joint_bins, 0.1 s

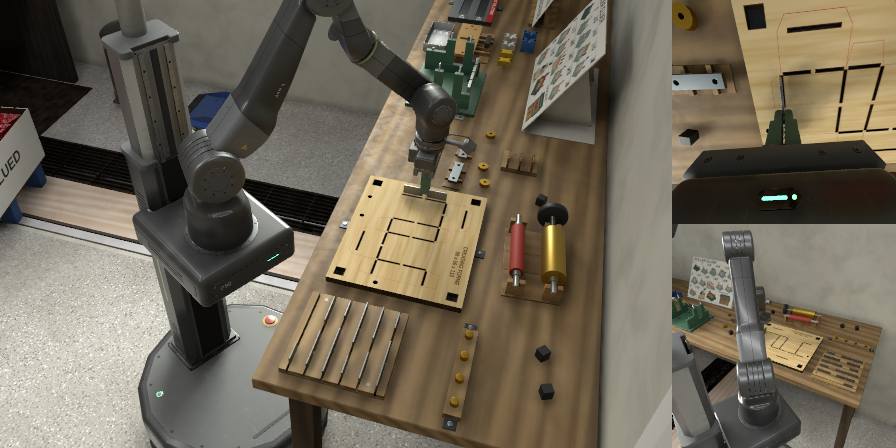R joints -70 42 91 0 47 39, 287 429 35, 0 0 -100, 50 -86 0, 2. Torso joints 474. Base. Camera 1048 -541 1039, -55 49 -68, 67 74 0

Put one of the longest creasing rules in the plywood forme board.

128 129 128 128 127 128 1 128 128 128 128
